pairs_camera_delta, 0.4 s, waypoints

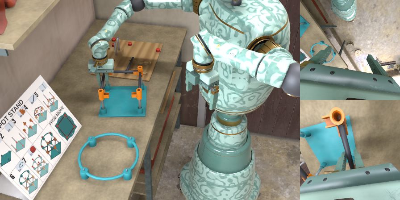R -217 -81 1787, 3 76 65, -100 1 3, 23. L 171 -12 1291, 3 75 66, 57 53 -63, 110. Base. Camera 1228, -4 -75 -66

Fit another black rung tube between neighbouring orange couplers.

R: position x=-1 y=-23 z=-21 | L: position x=+0 y=+0 z=+0 | base forward=+0 left=+0 turn_left=+0.0
